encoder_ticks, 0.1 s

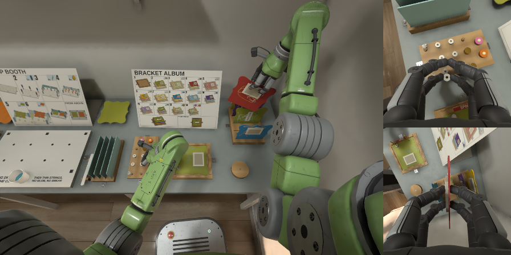R joints 18 16 88 13 78 -153 75, 571 -297 320, 9 20 -98, 92 -39 0, 2, tips 18 -8 145, 18 10 146, -18 10 146, -18 -8 146. L joints -31 -24 46 83 16 -135 -130, 419 154 79, 21 51 -84, 92 -38 0, 0, tips 18 7 144, 18 -5 142, -18 -13 146, -18 13 146. Torso joints 760. Base. Head -5 57. Camera 102 -7 793, 54 -5 -84, -9 -100 0
2250,2234,3047,2192,2938,308,2906,2,18,-8,145,18,10,146,-18,10,146,-18,-8,146,1696,1776,2567,2987,2231,509,564,0,18,7,144,18,-5,142,-18,-13,146,-18,13,146,760,0,0,2048,1990,2696

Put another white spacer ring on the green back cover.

2250,2232,3050,2191,2939,307,2907,0,18,11,135,18,-19,129,-18,-22,127,-18,22,128,1658,1893,2571,2851,2271,461,665,0,18,9,144,18,-7,144,-18,-6,143,-18,6,143,760,0,0,2048,1991,2696
